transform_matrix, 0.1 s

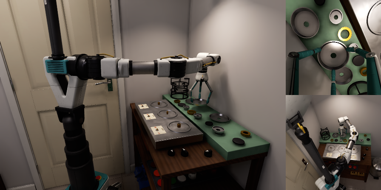R 500 -701 924, 0 0 -100, 46 89 0, 101, tips 0 -55 199, 50 29 200, -50 29 200. Base. Camera -637 -699 1335, 89 34 -32, 34 -94 -3
matrix: -0.887 0.461 0.004 0.500 0.461 0.887 0.001 -0.701 -0.003 0.002 -1.000 0.924; gripper: 0.101; thumb: 0.000 -0.055 0.199; index: 0.050 0.029 0.200; middle: -0.050 0.029 0.200
base: 0.000 0.000 0.000

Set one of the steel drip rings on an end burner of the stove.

matrix: -0.887 0.461 0.001 0.498 0.461 0.887 0.004 -0.634 0.001 0.004 -1.000 0.935; gripper: 0.086; thumb: 0.000 -0.043 0.198; index: 0.034 0.020 0.198; middle: -0.034 0.019 0.198
